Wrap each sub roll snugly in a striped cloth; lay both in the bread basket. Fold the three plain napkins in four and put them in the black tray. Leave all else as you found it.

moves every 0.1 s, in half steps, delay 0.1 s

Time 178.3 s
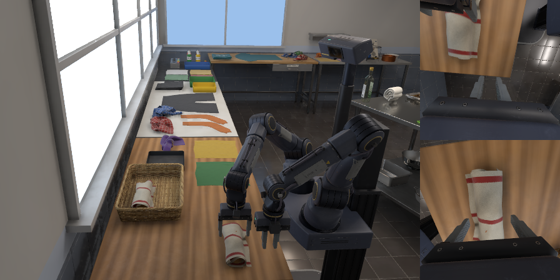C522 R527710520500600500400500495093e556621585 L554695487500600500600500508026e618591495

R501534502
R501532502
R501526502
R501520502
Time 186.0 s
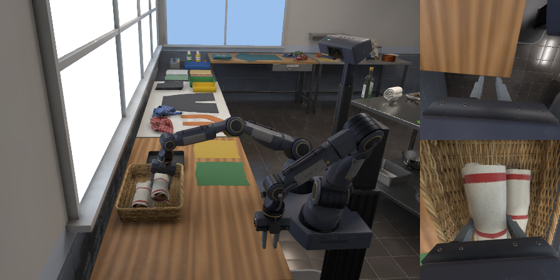C522 R445706602482598499402482492069e530638627 L554695487500600500600500508026e618591495

hold
hold
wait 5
R503500501
R503504501
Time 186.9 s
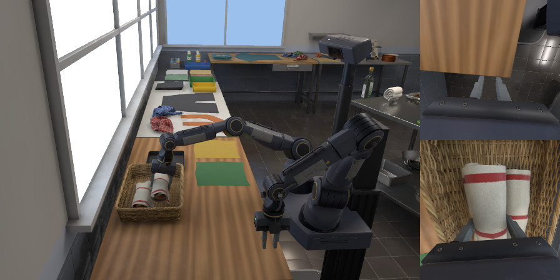C522 R445706602482598499402482492069e530638627 L554695487500600500600500508026e618591495

R503508501
R504512502499500503500
R504514502
R501512502
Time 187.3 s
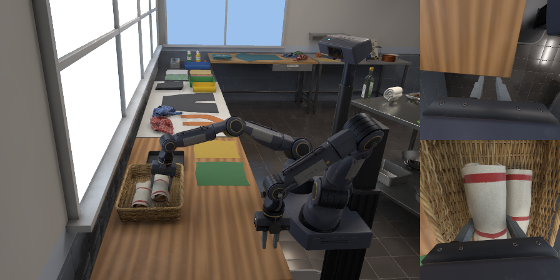C522 R446709602481598499402481492069e530638627 L554695487500600500600500508026e618591495

R501514502
R503514501
R506516501
R507516503
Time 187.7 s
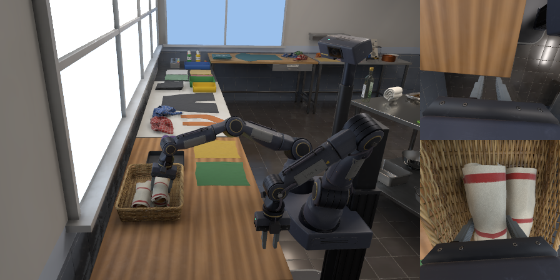C522 R446712602481598498402481492069e530639627 L554695487500600500600500508026e618591495

R509514504
R511510502
R513508501499502498500
R513506501
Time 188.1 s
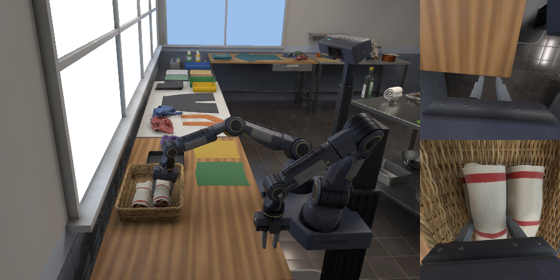C522 R447715602481598498402481492069e530638628 L554695487500600500600500508026e618591495

R511502502
R508500502
hold
hold
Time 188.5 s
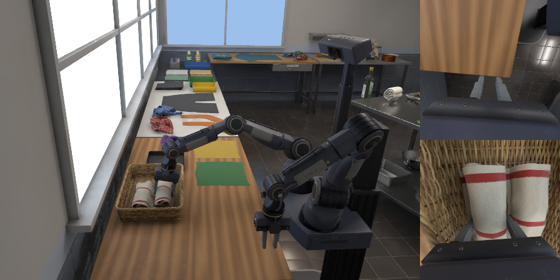C522 R449717602482598498402482493069e531637629 L554695487500600500600500508026e618591495

R503498501
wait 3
R503498501501500497500
R504500502
R504502502
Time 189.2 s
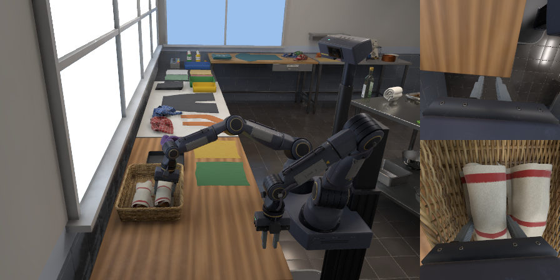C522 R449717602483599499402483493069e530637629 L554695487500600500600500508026e618591495

R504502502
R506504501501500497500
R506506501
R506506501500498496500
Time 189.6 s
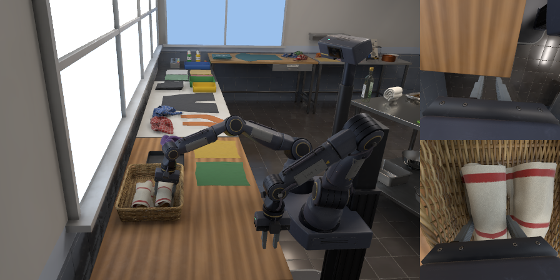C522 R450718602484599499402484493069e530638629 L554695487500600500600500508026e618591495

R507506503500498496497
R506504501501500497500
R501498502500500500500
hold
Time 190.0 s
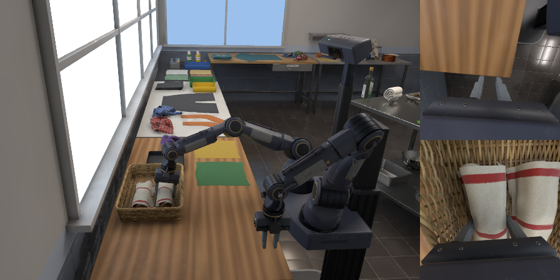C522 R450718602486599499401486492069e530639628 L554695487500600500600500508026e618591495

hold
R503498501
hold
hold
R503498501500500500505
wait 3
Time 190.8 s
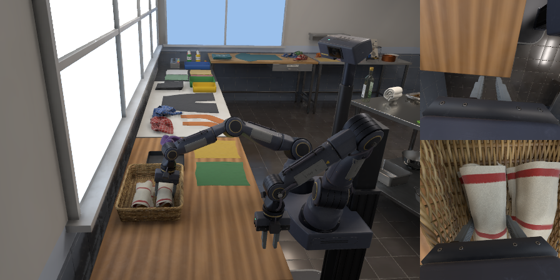C522 R450718602486599499401486492069e530639628 L554695487500600500600500508026e618591495

hold
hold
R501498502500500500508
hold
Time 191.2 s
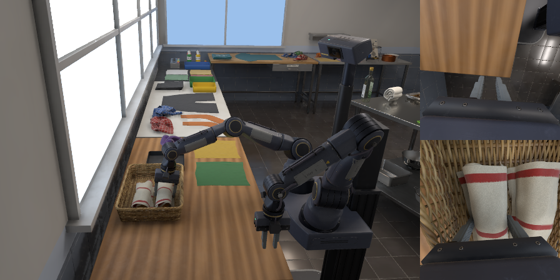C522 R450718602486599499401486492082e530639628 L554695487500600500600500508026e618591495

R501498502500500500503
R503496501
R503496501
hold
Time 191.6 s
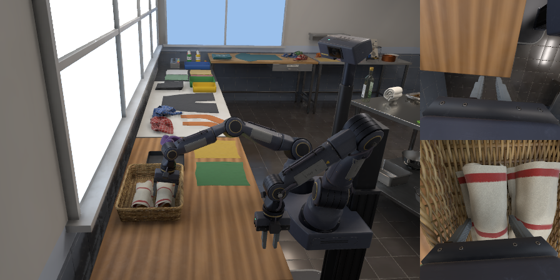C522 R450718602486599499401486492085e530639628 L554695487500600500600500508026e618591495

R501496502
R501490502
R503484501
R506472501
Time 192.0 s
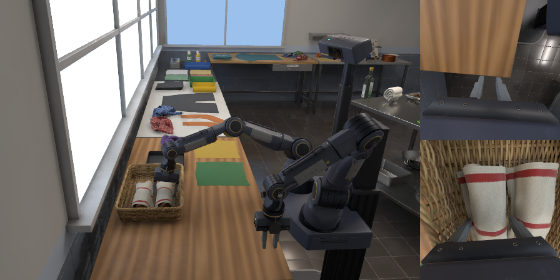C522 R450716602486599499401486492085e530639628 L554695487500600500600500508026e618591495

R506464501
R506456501
R507452503
R511448502
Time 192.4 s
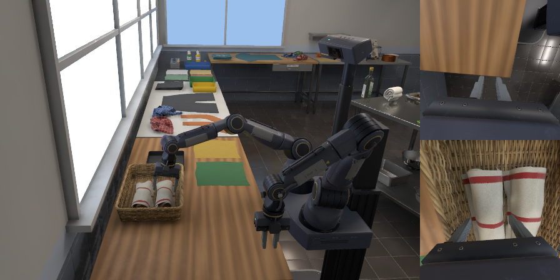C522 R451708602486599499401486492085e532634629 L554695487500600500600500508026e618591495

R514446503501500497497
R517446504501502494500
R519448507501502494500
R524454508501500494500
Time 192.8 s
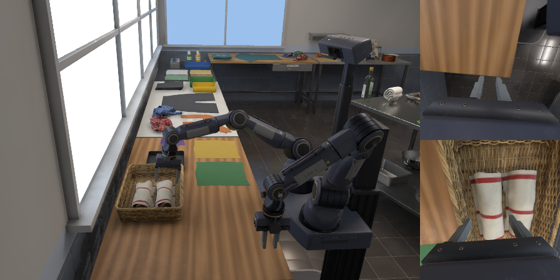C522 R454697603489599500401489493082e534629629 L554695487500600500600500508026e618591495

R528460511501500494495
R531472511500500493500
R536476512500500493497
R543480515500500493500
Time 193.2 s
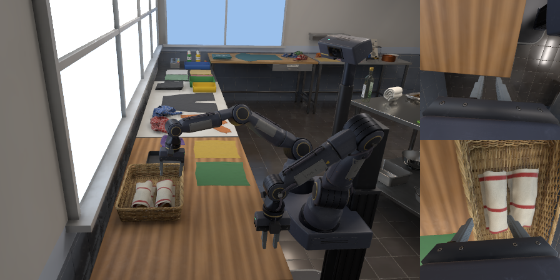C522 R460690605494600500400494493074e537623632 L554695487500600500600500508026e618591495

R548482519500500493500
R546488520500500493500
R542492518500500493496
R535494514
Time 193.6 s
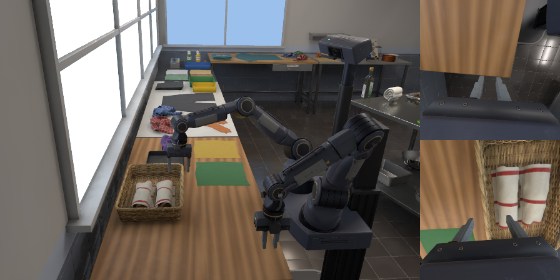C522 R469688609499600500400499493070e542616637 L554695487500600500600500508026e618591495

R525496510501500497500
R516498506
hold
hold
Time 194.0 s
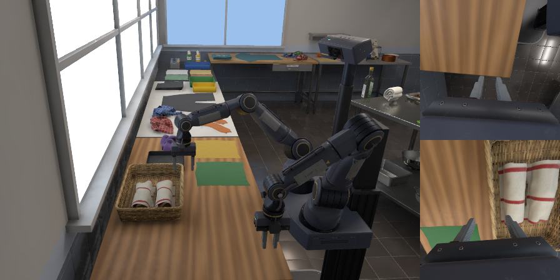C522 R473687610500600501400500493070e544613638 L554695487500600500600500508026e618591495

hold
B500498500
B500493500
B500484500
B500476500
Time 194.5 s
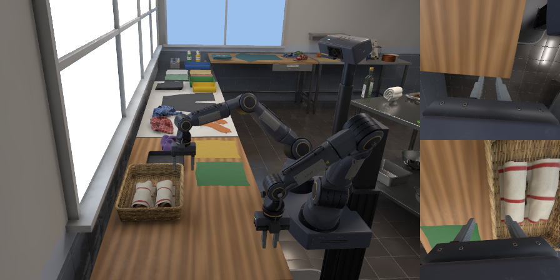C522 R472687613500600501400500493070e544614641 L554695490500600501600500508026e618591498

B500468500
B500460500
B500454500
B500448500
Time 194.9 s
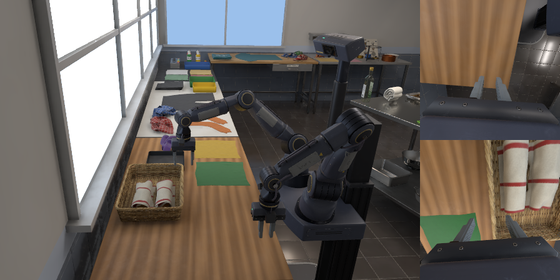C522 R471687629500600501400500493070e543614657 L553695506500600500600500508026e617591514

B500442500
B500437501
B500434500
B500430500
